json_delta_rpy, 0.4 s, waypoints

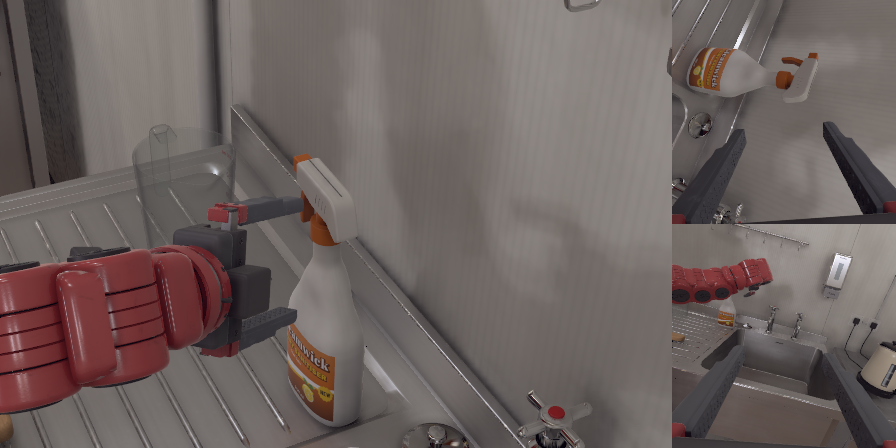R 663 -43 332, -7 100 -7, 99 8 15, 80. L 394 683 285, -52 75 -41, -37 24 90, 80. Camera 1050 384 830, -72 38 -58, 45 89 2

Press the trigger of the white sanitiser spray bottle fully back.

{"right": {"position": {"x": -0.2, "y": -0.1, "z": 0.1}, "rotation": {"roll": 0.0, "pitch": -0.1, "yaw": 0.0}}, "left": {"position": {"x": -26.7, "y": -9.8, "z": -7.9}, "rotation": {"roll": 10.1, "pitch": -13.7, "yaw": 2.2}}}
